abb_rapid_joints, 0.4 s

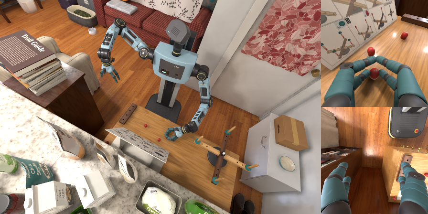R joints 35 119 -29 122 115 -85 -75, 322 -427 931, 0 0 -100, 0 100 0, 112, tips 19 -66 131, 19 66 131, -19 66 131, -19 -66 131. L joints 7 31 -11 99 74 -60 38, 520 155 721, 44 -70 -56, -85 -53 0, 0, tips 19 10 127, 19 -4 125, -19 -18 130, -19 17 130. Torso joints 567. Base. Camera 984 130 1831, -53 -9 -84, -35 93 12
T_ROB_R: MoveAbsJ [34.7,119.2,-29.4,122.3,114.7,-84.6,-74.6], vmax, fine, tool0;
T_ROB_R: g_MoveTo 111.7;
T_ROB_R: Set_thumb [18.6,-65.9,131.2];
T_ROB_R: Set_index [18.6,65.7,131.2];
T_ROB_R: Set_middle [-18.6,65.7,131.2];
T_ROB_R: Set_ring [-18.6,-65.7,131.2];
T_ROB_L: MoveAbsJ [6.6,30.8,-11.0,99.5,73.5,-59.7,37.8], vmax, fine, tool0;
T_ROB_L: g_MoveTo 0.0;
T_ROB_L: Set_thumb [18.7,10.0,127.2];
T_ROB_L: Set_index [18.6,-3.8,125.3];
T_ROB_L: Set_middle [-18.6,-17.6,130.3];
T_ROB_L: Set_ring [-18.6,17.2,130.5];
Set_torso [566.7];
Set_base [0.0,0.0,0.0];

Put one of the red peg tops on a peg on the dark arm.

T_ROB_L: MoveAbsJ [7.0,31.5,-10.7,101.1,73.3,-60.7,39.7], vmax, fine, tool0;
T_ROB_L: g_MoveTo 17.7;
T_ROB_L: Set_thumb [18.7,17.0,131.2];
T_ROB_L: Set_index [18.6,-17.3,131.3];
T_ROB_L: Set_middle [-18.6,-16.6,131.3];
T_ROB_L: Set_ring [-18.6,17.2,131.5];
